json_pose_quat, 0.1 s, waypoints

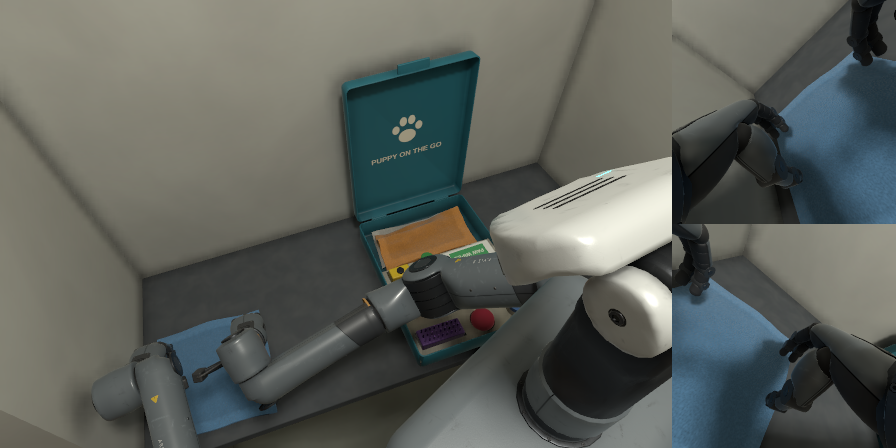R 535 139 49, 0 0 -100, 91 -41 0, 61, tips 16 8 124, 27 86 125, 6 86 124, -13 40 67. L 606 309 51, 2 5 -100, -92 40 1, 62, tips 17 -8 124, 27 -86 125, 6 -86 124, -13 -40 67. Base. Camera 59 194 930, 54 -36 -76, -64 -76 -9
{"right": {"position": [0.535, 0.139, 0.049], "rotation": [0.000, 0.840, 0.543, -0.002], "gripper": 0.061, "thumb": [0.016, 0.008, 0.124], "index": [0.027, 0.086, 0.125], "middle": [0.006, 0.086, 0.124], "ring": [-0.013, 0.040, 0.067]}, "left": {"position": [0.606, 0.309, 0.051], "rotation": [0.022, -0.549, 0.835, 0.018], "gripper": 0.062, "thumb": [0.017, -0.008, 0.124], "index": [0.027, -0.086, 0.125], "middle": [0.006, -0.086, 0.124], "ring": [-0.013, -0.040, 0.067]}, "base": [0.000, 0.000, 0.000]}

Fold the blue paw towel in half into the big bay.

{"right": {"position": [0.535, 0.139, 0.047], "rotation": [0.000, 0.837, 0.547, -0.005], "ring": [-0.013, 0.041, 0.066]}, "left": {"position": [0.606, 0.309, 0.049], "ring": [-0.013, -0.040, 0.066]}, "base": [0.000, 0.000, 0.001]}
